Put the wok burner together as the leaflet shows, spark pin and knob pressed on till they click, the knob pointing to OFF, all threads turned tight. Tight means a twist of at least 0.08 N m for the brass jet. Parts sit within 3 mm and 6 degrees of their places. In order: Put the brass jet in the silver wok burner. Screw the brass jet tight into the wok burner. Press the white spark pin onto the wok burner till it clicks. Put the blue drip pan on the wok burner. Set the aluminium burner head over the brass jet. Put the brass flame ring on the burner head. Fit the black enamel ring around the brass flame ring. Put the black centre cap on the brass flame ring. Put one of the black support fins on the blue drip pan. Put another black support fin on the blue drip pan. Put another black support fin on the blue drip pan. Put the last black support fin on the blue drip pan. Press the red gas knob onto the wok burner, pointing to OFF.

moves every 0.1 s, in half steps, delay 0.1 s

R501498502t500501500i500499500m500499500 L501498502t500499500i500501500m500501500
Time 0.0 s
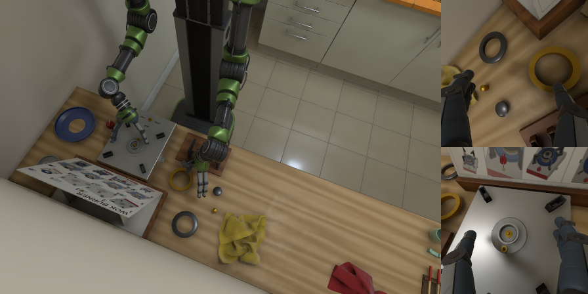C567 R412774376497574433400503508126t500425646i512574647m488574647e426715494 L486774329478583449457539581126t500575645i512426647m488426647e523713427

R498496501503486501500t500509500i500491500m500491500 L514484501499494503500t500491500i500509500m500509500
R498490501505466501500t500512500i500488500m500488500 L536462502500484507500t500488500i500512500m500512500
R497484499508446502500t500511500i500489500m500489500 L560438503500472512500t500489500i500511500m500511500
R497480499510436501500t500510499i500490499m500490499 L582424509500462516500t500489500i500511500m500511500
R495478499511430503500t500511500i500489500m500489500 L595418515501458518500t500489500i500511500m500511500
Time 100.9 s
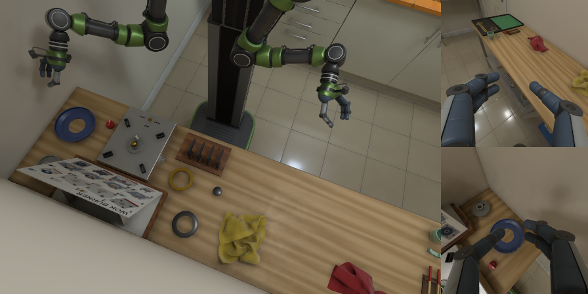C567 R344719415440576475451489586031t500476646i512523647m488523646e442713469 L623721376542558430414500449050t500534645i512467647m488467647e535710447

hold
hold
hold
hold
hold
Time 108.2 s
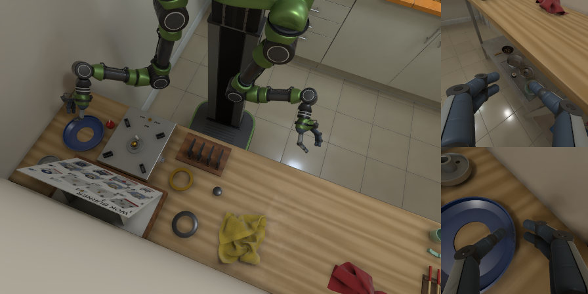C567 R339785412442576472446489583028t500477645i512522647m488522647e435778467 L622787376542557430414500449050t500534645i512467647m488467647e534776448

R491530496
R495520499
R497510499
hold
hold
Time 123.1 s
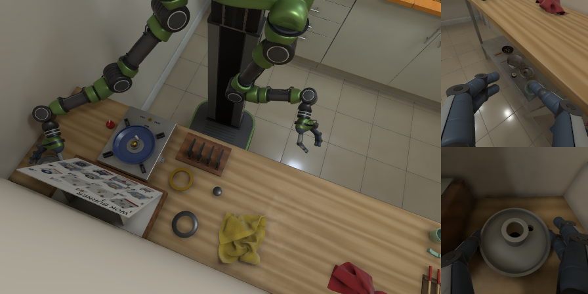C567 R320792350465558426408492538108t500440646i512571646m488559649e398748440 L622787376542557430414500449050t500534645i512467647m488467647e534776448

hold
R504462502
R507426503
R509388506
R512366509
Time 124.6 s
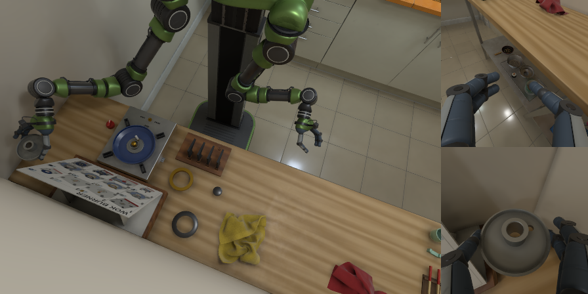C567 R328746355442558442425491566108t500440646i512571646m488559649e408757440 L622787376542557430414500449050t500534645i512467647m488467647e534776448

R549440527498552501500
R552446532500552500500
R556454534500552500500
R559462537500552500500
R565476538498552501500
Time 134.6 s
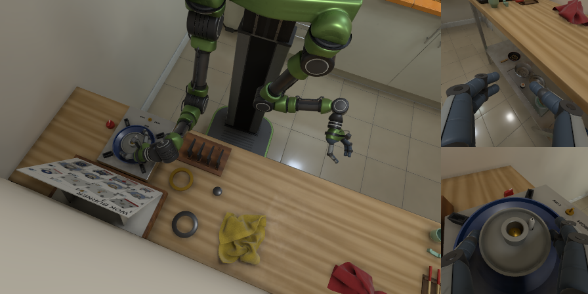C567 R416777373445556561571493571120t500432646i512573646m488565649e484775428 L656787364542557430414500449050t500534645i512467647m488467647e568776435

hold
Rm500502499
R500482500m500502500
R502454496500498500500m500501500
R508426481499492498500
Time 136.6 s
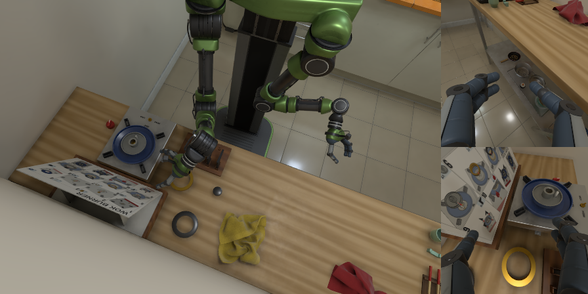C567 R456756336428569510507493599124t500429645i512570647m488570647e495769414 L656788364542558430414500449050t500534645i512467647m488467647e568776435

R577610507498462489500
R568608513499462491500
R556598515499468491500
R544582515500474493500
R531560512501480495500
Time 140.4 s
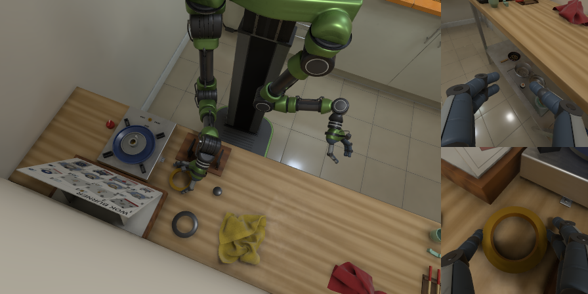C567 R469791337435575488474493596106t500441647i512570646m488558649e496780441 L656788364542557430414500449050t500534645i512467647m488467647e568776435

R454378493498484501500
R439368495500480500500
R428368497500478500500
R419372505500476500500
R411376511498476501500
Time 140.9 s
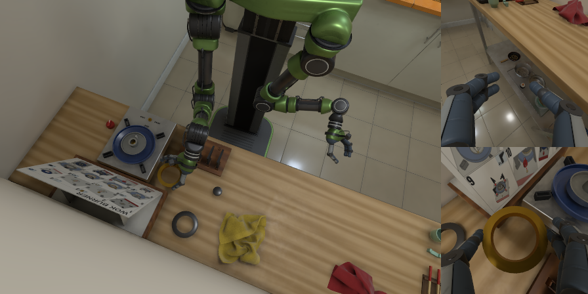C567 R458768335437575480462493592106t500441647i512570646m488559649e493777432 L656788364542557430414500449050t500534645i512467647m488467647e568776435

R402386524498476501500
R394398538498476501500
R389420555501476502500
R386444571501476502500
R390476589501476502500
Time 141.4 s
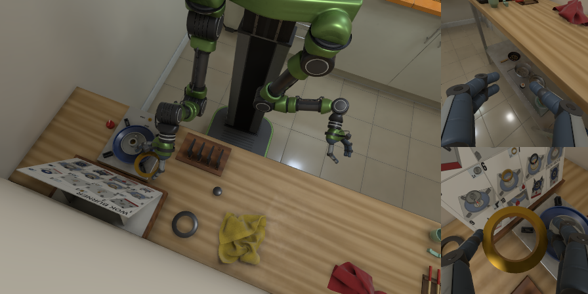C567 R438748341441575469448493585106t500441647i512570646m488559649e482773423 L656788364542557430414500449050t500534645i512467647m488467647e568776435

R399504603500476500500
R414532613500478500500
R429552615500478500500
R446566612500478500500
R461572603500480500500
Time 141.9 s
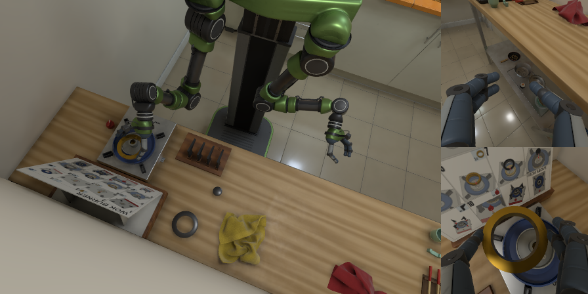C567 R420751361446574460434493575106t500441647i512570646m488559649e473775435 L656787364542557430414500449050t500534645i512467647m488467647e568776435

R476566577500484500500
R489556551
R496540528
R499528514
R500514507
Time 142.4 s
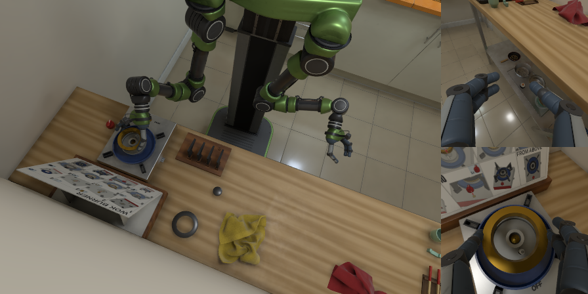C567 R416763373450574455428494569106t500441647i512570646m488559649e479780449 L656787364542557430414500449050t500534645i512467647m488467647e568776435

hold
hold
R502498503
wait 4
R503496501
hold
hold
R504504500500498500500
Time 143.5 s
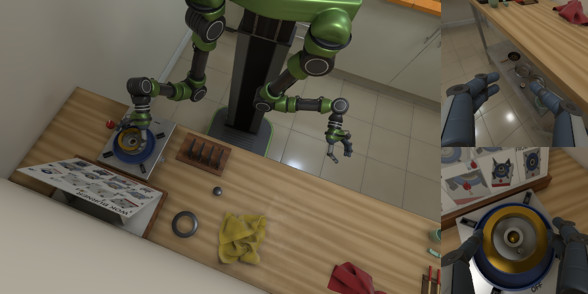C567 R415765373450574456428493569106t500441647i512570646m488559649e480780450 L656787364542557430414500449050t500534645i512467647m488467647e568776435

R504510500502498499500
R506516499
R503518498503500498500
R504520500
R503520501
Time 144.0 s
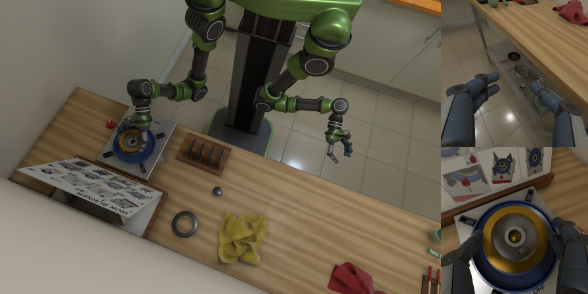C567 R416768373451575456428493569106t500441647i512570646m488559649e481780451 L656787364542557430414500449050t500534645i512467647m488467647e568776435

R503518501
R503514501
R501512502
R501510502
R501508502
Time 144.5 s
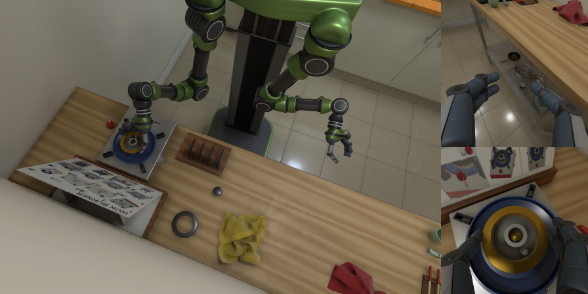C567 R416772373451576457428493569106t500441647i512570646m488559649e483781452 L656787364542557430414500449050t500534645i512467647m488467647e568776435

R504506502
hold
R504500502
hold
hold
R501500502t500498499m500482502
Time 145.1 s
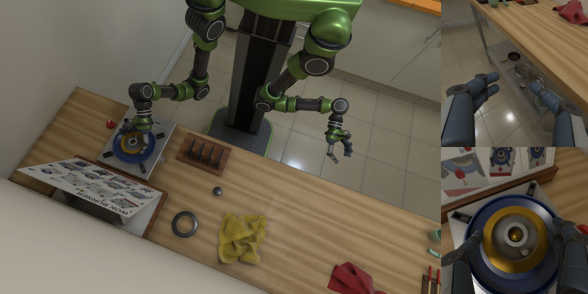C567 R416773373451576457428493569106t500441647i512570646m488559649e484781453 L656787364542557430414500449050t500534645i512467647m488467647e568776435

Rt500499500m500499500
Rt500499500i500502500m500501500
Rt500499501i500503500m500503500
Rt500499501m500503501
Ri500499500
Ri500497500
Rt500495500m500501499
Rt500494499m500503498
Rt500494499m500505498
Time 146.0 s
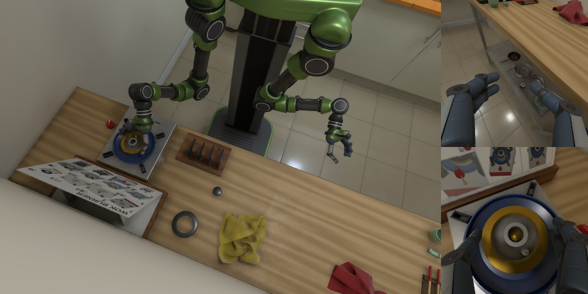C567 R416773373451576457428493569115t500435647i512570647m488563649e484781453 L656787364542557430414500449050t500534645i512467647m488467647e568776435

Rt500496499m500505498
hold
R504482500t500498499m500502499
R511456498502500499500
R531436489504502495500
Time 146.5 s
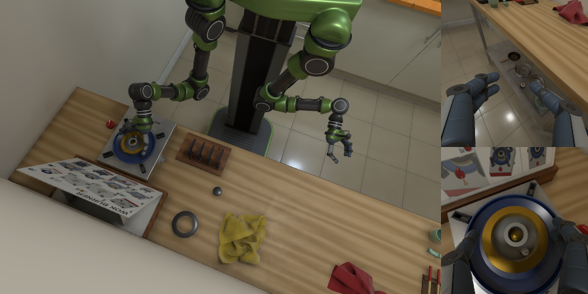C567 R416772373451576457428493569122t500430646i512570646m488569647e483781453 L656787364542557430414500449050t500534645i512467647m488467647e568776435

R561432470508504490500
R589440451512506486500
R607450433514506485500
R610458420515506482500
R608468412515506482500
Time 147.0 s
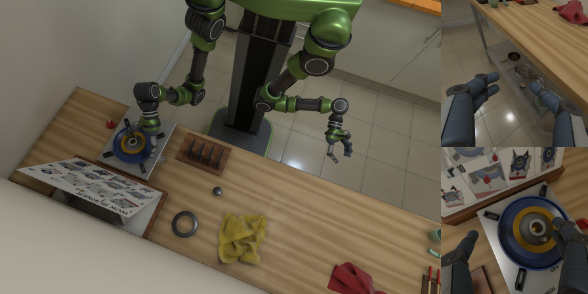C567 R430761365456582463429493570123t500429645i512570646m488569647e478779443 L656787364542557430414500449050t500534645i512467647m488467647e568776435

R603476403515506479500
R600484398515506479500
R594492392515506479500
R589498388514506480500
R585506386514506480500
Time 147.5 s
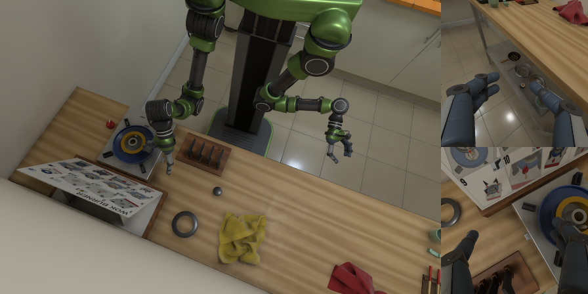C567 R450758345466591475432495573123t500429645i512570646m488569647e478773425 L656787364542557430414500449050t500534645i512467647m488467647e568776435

R582514383514506480500
R576522382514506480500
R569530382512506481500
R563540380512506481500
R556550380512506481500
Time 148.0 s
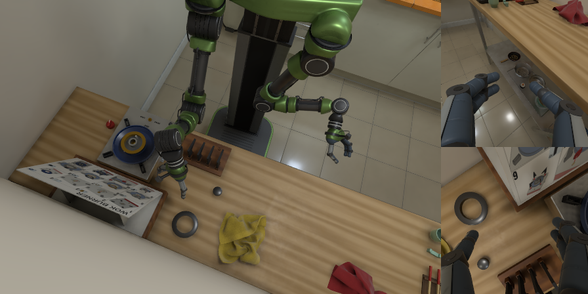C567 R465762322478596486435496576123t500429645i512570646m488569647e481764408 L656788364542557430414500449050t500534645i512467647m488467647e568776435

R548560382511508479500
R540570385511508479500
R531578393511506479500
R521582403511506479500
R512578418509504483500
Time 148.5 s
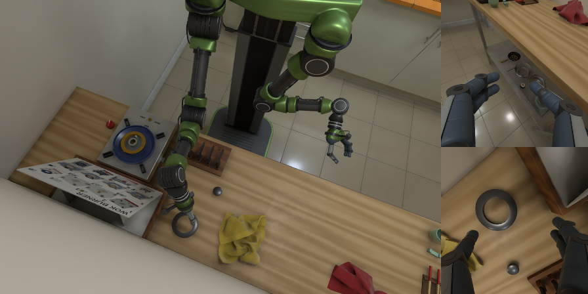C567 R474775299491599496438497578123t500429645i512570646m488569647e483752395 L656788364542557430414500449050t500534645i512467647m488467647e568776435

R505570439506504487500
R499554459504504491500
R497536476
R496518486500502496500
R499508494
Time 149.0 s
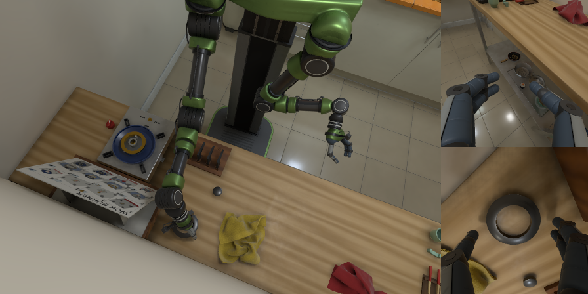C567 R476786288498600501440498580123t500429645i512570646m488569647e481741386 L656788364542557430414500449050t500534645i512467647m488467647e568776435

hold
hold
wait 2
R499498503
R498498504
hold
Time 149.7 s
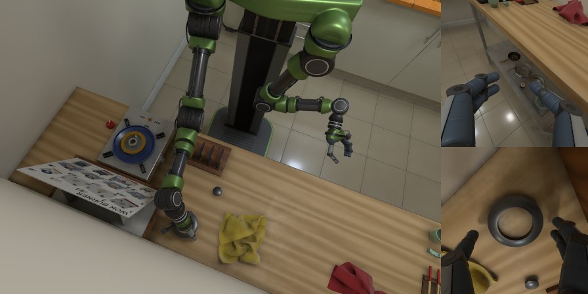C567 R476787287499600501440499580123t500429645i512570646m488569647e481740386 L656788364542557430414500449050t500534645i512467647m488467647e568776435

hold
hold
R499516503
R498530504
R499538505
R499534505
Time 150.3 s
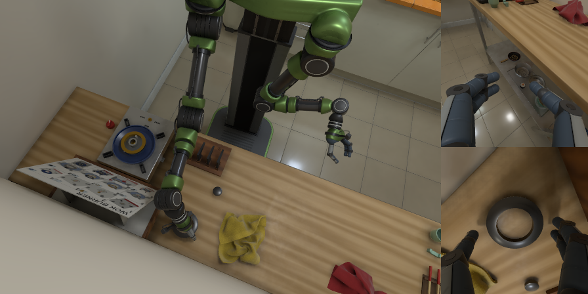C567 R475789288499600501440499580123t500429645i512570646m488569647e481741386 L656788364542557430414500449050t500534645i512467647m488467647e568776435

R500524504499500498500
R499514503
hold
hold
R501500502
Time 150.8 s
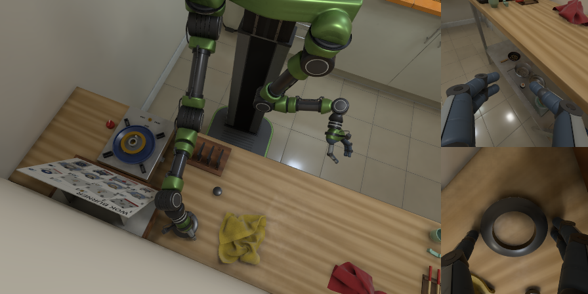C567 R475794288500600501440499580123t500429645i512570646m488569647e481742387 L656788364542557430414500449050t500534645i512467647m488467647e568776435

hold
R501500502
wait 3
Rt500504500i500495500m500496500
R499500503t500512500i500487500m500488500
Rt500512500
R499502503t500512500i500488500m500488500
Rt500501500i500499500m500499500
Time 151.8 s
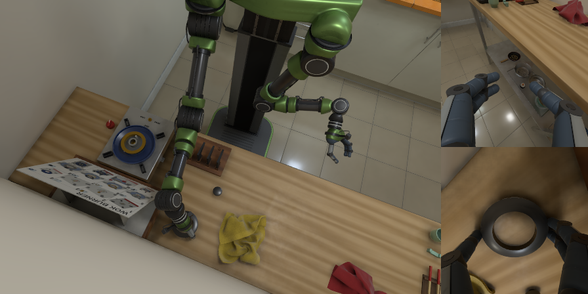C567 R475794288500600501440499580107t500437645i512561646m488562646e481742387 L656788364542557430414500449050t500534645i512467647m488467647e568776435

Rt500505501i500495501m500496501
Rt500510502i500492502m500493502
Rt500513502i500489502m500490502
hold
Rt500514502i500487502m500488502
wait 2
R501480506
R502460515
R505444539
R508442568
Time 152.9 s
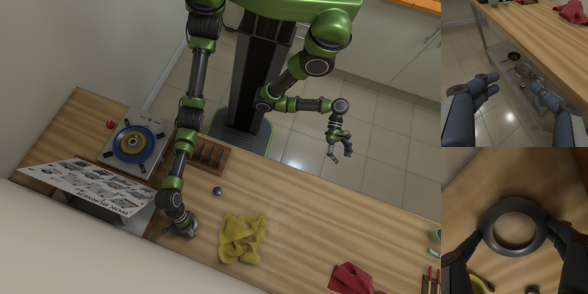C567 R475793288500600501440499580105t500438645i512560646m488561647e481742387 L656788364542558430414500449050t500534645i512467647m488467647e568776435

R510452587
R510460590
R509472581
R505480567
R503488545
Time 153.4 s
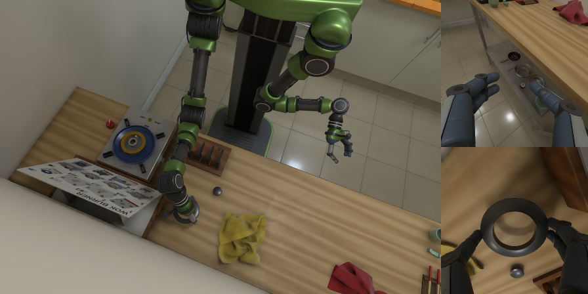C567 R477783302500600500440500580105t500438645i512560646m488561647e482754397 L656787364542557430414500449050t500534645i512467647m488467647e568776435

hold
R502496511
hold
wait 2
R499496503 L501496502
R499488503e499490498 L501490502e501492502
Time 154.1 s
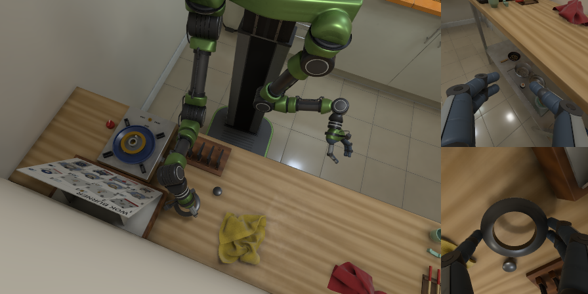C567 R477782308500600501440499580105t500438645i512560646m488561647e483758400 L656788364542557430414500449050t500534645i512467647m488467647e568776435

R499478503e499480498 L501480502e501482502
R501466502e499468498 L499470503e498468501
R501456502e500456500 L499458503e498456501
R501446502e501448497 L499448503e498448501
R501436502e500442496 L501436502e503446501
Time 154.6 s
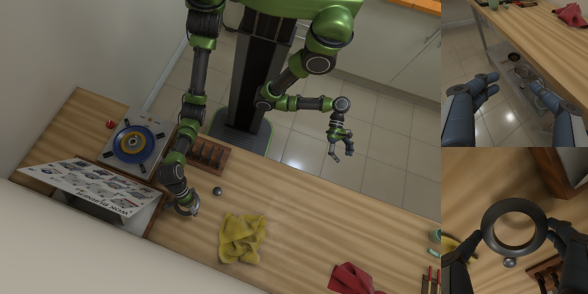C567 R477778308500600501440499580105t500438645i512560646m488561647e483754400 L656783364542557430414500449050t500534645i512467647m488467647e568773435

R499432503e500440496 L501432502e503446501
R499434503e500440496 L501434502e503444501
R499436503e501440497 L501436502e501442502
R501438502e499440498 L499440503e501442502
R501440502e499442498 L499444503e498442501
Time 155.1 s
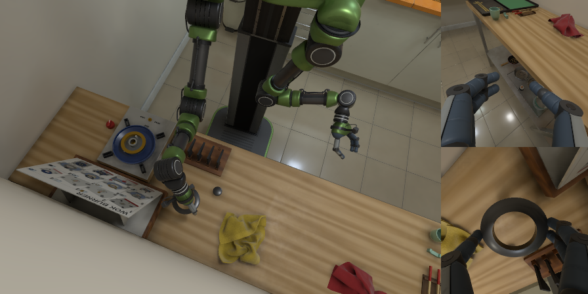C567 R477766308500600501440499580105t500438645i512560646m488561647e483743400 L656771364542558430414500449050t500534645i512467647m488467647e568762435

R501440502e501442497 L499444503e500444500
R499442503e499442498 L501444502e501444502
R499440503e499442498 L501442502e501444502
R499442503e499442498 L501442502e501444502
R501444502e500442500 L499444503e498444501
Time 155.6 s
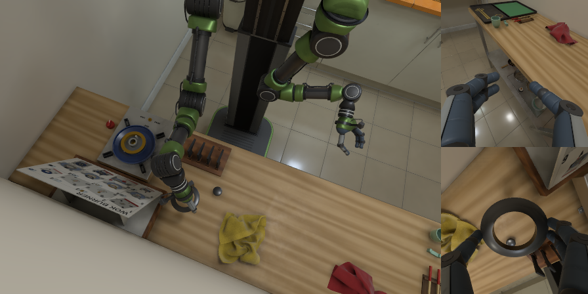C567 R477754308500600501440499580105t500438645i512560646m488561647e483731400 L656760364542558430414500449050t500534645i512467647m488467647e568751435

R501442502e499442498 L499442503e500444500
R501442502e499442498 L499444503e500444500
R499442503e500444500 L501444502e501444502
R499442503e499442498 L502444503e501444502
R499440503e499442498 L502442503e501444502
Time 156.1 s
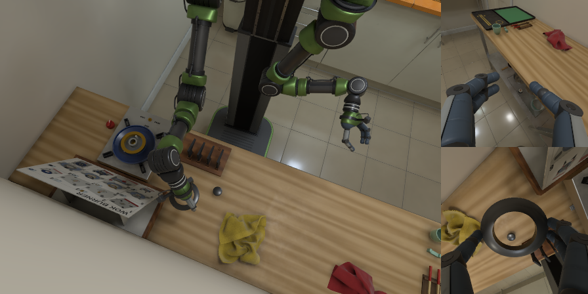C567 R477744308500600501440499580105t500438645i512560646m488561647e483720400 L656749364542558430414500449050t500534645i512467647m488467647e568740435

R501442502e500442500 L500444504e498444501
R501442502e500442500 L499444503e499444503
R501444502e500442500 L499446503e499444503
R499442503e500442500 L501444502e501444502
R499442503e500442500 L501442502e501444502
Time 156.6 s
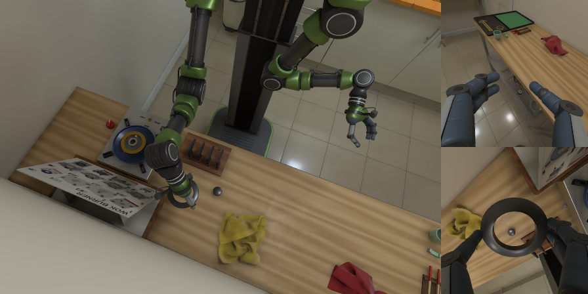C567 R477733308500600501440499580105t500438645i512560646m488561647e483709400 L656738364542558430414500449050t500534645i512467647m488467647e568729435

R499440503e499442498 L501442502e501444502
R499442503e500442500 L499444503e499444503
R501442502e500442500 L499444503e499444503
R501448502e500444500 L499448503e498442501
R502454503e501446502 L501456502e497442502
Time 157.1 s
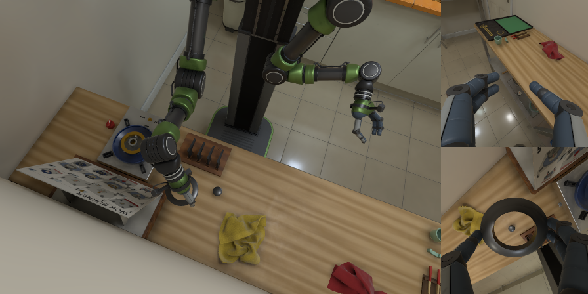C567 R477722308500600501440499580105t500438645i512560646m488561647e483698400 L656727364542558430414500449050t500534645i512467647m488467647e568717435

R500466504e501458502 L501466502e497454502
R500478504 L499478503e498470501
hold
hold
hold
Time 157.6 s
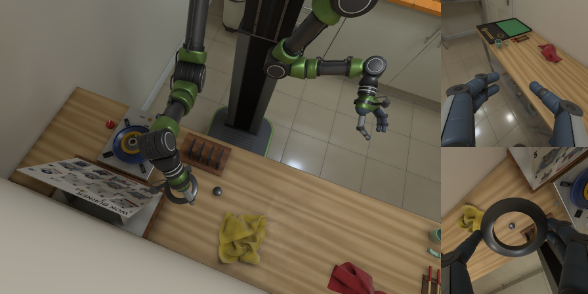C567 R477716308500600501440499580105t500438645i512560646m488561647e483691401 L656721364542557430414500449050t500534645i512467647m488467647e568709435

hold
R478502525500498500500 L502498503
R455512550500496500500
R429526576500496500500t500514502i500489501m500490501
R415536591500494500500
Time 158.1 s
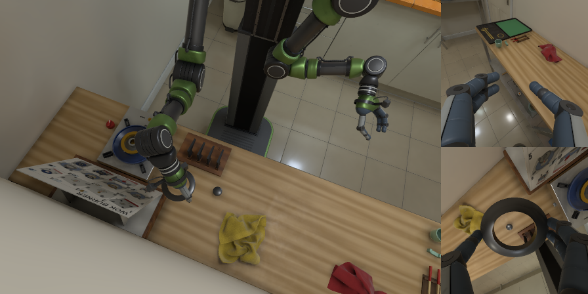C567 R474717312500600501439499579105t500438645i512560646m488561647e482692402 L656721364542558430414500449050t500534645i512467647m488467647e568709435

R406544601500494500500
R405548602500494500500
R406552601500494500500
R406554601501494502500
R408556600501494502500
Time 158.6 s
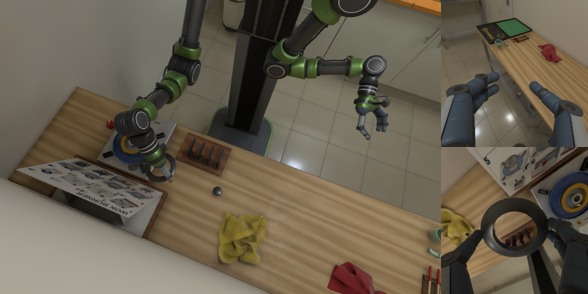C567 R455726330500600500436500577105t500438645i512560646m488561647e476701416 L656721364542557430414500449050t500534645i512467647m488467647e568709435

R408560600501494502500
R410562599500492500500
R412566597
R412570595500492500500
R412574595
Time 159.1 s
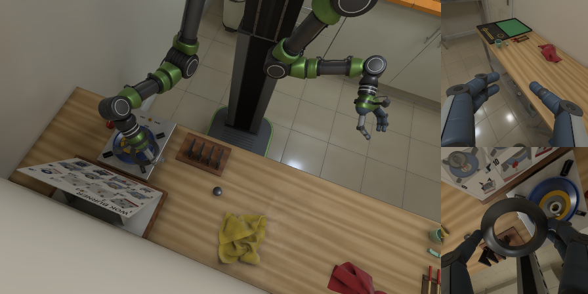C567 R437739349500600500433500574105t500438645i512560646m488561647e473706429 L656720364542557430414500449050t500534645i512467647m488467647e568709435

R415576591501494502500
R419580591501494502500
R424580583501494502500
R433580575500494500500
R450572556
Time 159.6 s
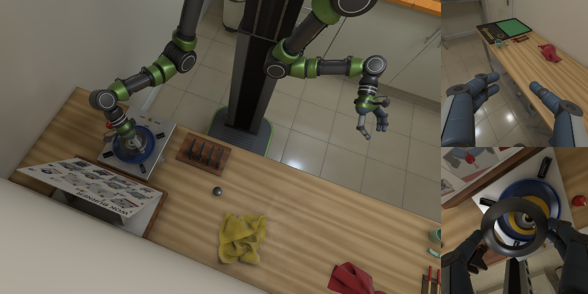C567 R420755367500600500430499571105t500438645i512560646m488561647e470708438 L656720364542557430414500449050t500534645i512467647m488467647e568709435

R468560536
R484542519501498502500
R495526510
R499512505
hold
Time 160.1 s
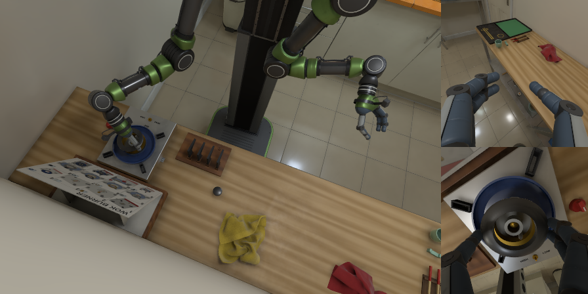C567 R415765373500600501428499570105t500438645i512560646m488561647e468708440 L656720364542557430414500449050t500534645i512467647m488467647e568709435

hold
hold
R503498501
hold
R503498501
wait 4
R503498501
hold
hold
R508508502
R511518503
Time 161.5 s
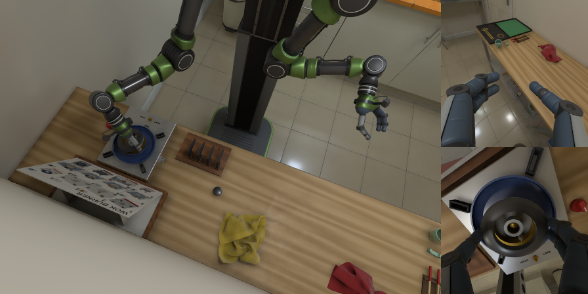C567 R415766373499600501428499570105t500438645i512560646m488561647e469709440 L656720364542557430414500449050t500534645i512467647m488467647e568709435

R511524503
R508522502
R505516501
R503514501
R501510502
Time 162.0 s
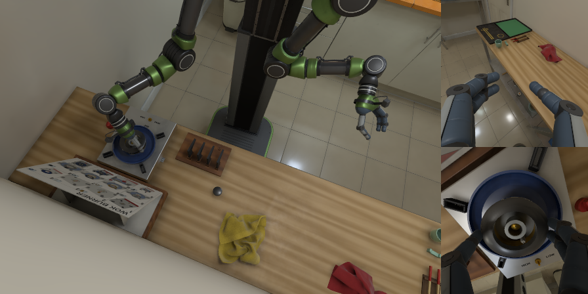C567 R416770373499600501428499570105t500438645i512560646m488561647e469709441 L656720364542557430414500449050t500534645i512467647m488467647e568709435

R501508502
R501506502
R501504502
hold
hold
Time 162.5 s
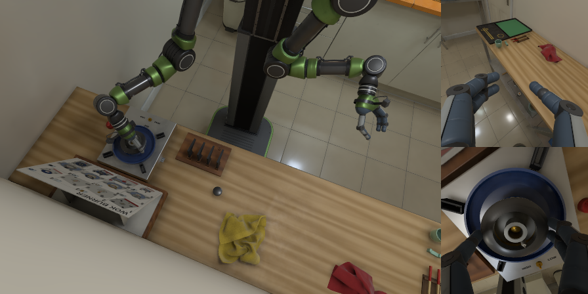C567 R416772373499600501428499570105t500439645i512561646m488561646e469709441 L656720364542557430414500449050t500534645i512467647m488467647e568709435

hold
R501500502t500507501i500494501m500495501
Rt500501500i500500501m500500501
Rt500498500i500502500m500502500
Rt500497500i500503500m500503500
Rt500496500i500503500m500503500
Rt500493500i500507500m500507500
hold
R503498501
hold
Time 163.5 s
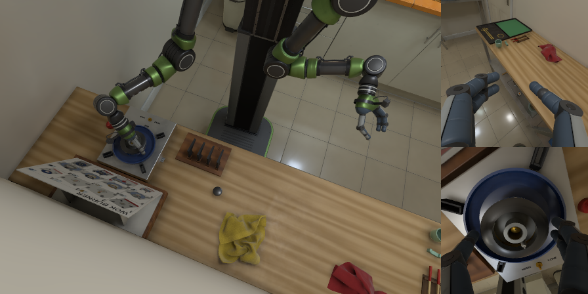C567 R416772373499600501428499570123t500429645i512570646m488570646e469709440 L656720364542557430414500449050t500534645i512467647m488467647e568709435

hold
Rm500499500
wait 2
Rt500500501
R501492502
R501482502
R501470502
R501462502
R501462502
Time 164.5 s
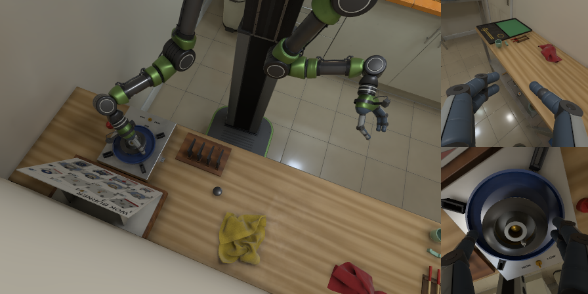C567 R416770373499600501428499570123t500429646i512570646m488569647e469709441 L656720364542557430414500449050t500534645i512467647m488467647e568709435

hold
hold
R503494501502500499500
hold
hold
